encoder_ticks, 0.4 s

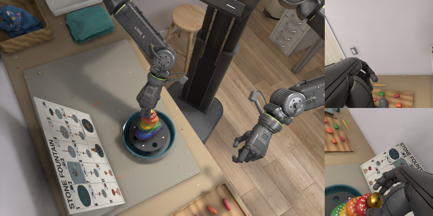R joints 92 16 -118 100 44 -63 103, 525 7 269, 1 2 -100, 100 5 1, 33, tips 12 16 105, 21 62 105, 5 62 105, -8 35 48, -18 35 44. L joints 44 78 -57 118 29 -36 85, 549 305 379, 40 -34 -85, -91 -25 -33, 20, tips 13 -16 91, 14 -62 91, 5 -37 62, -9 -34 56, -18 -33 50. Torso joints 925. Base. Camera 884 227 1068, -43 -21 -88, -55 83 7
3095,2227,702,3191,2547,1329,3219,33,12,16,105,21,62,105,5,62,105,-8,35,48,-18,35,44,2552,2936,1402,3393,2376,1633,3015,20,13,-16,91,14,-62,91,5,-37,62,-9,-34,56,-18,-33,50,925,0,0,2048

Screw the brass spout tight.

3207,2253,534,3137,2760,1851,2633,37,12,14,105,20,64,106,6,63,105,-8,34,53,-18,34,48,2550,2938,1401,3391,2376,1637,3015,20,14,-16,91,14,-61,91,5,-37,62,-9,-34,56,-18,-33,50,925,0,0,2048
